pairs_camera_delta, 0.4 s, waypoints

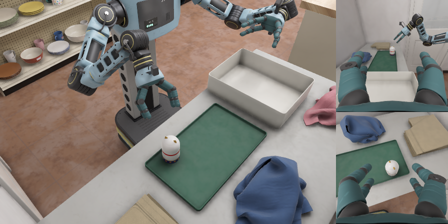R -23 -10 836, 35 93 10, -87 37 -32, 83, tips 19 -50 131, 19 50 131, -19 50 131, -19 -50 131. L 338 -286 999, -67 59 -44, -73 -46 50, 112, tips 19 66 131, 19 -66 131, -19 -66 131, -19 66 131. Camera 1589, -2 -69 -72

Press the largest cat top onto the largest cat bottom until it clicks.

done
